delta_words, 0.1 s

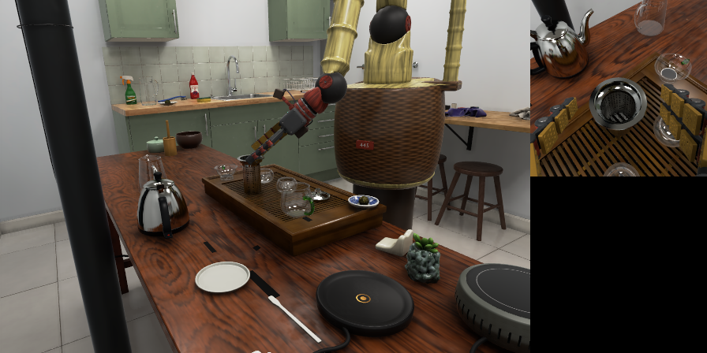R -40 233 988, -75 64 13, 16 -1 99, 110. Base. Camera 1144, -1 29 96, 100 4 0

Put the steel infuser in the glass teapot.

R left 2 down 2 tipaway 0 B500500500
